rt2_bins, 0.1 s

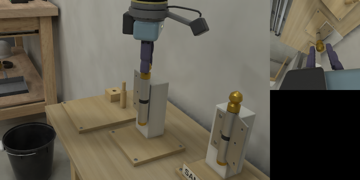R 602 -76 179, 0 -1 -100, 63 77 -1, 28. Camera 332 -520 371, 44 79 -43, 88 -47 5

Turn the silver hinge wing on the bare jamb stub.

0 131 132 134 129 129 128 157
